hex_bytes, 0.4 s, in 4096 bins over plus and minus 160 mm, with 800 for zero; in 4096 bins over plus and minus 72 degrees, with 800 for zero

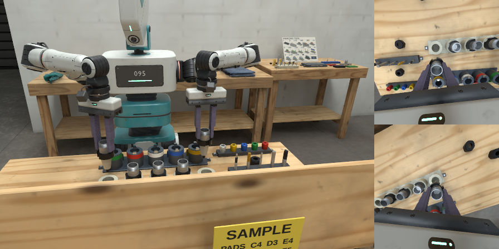R -264 418 797, 0 100 -1, -93 0 36, 37. L 66 414 887, 0 100 -1, -98 0 -22, 37. Base. Camera 611, 0 39 92, 100 -1 0

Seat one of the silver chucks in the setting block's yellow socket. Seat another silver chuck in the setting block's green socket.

5FC9237EF8047FE62DC973DB7BE7F58037FC8D0FF4800800800
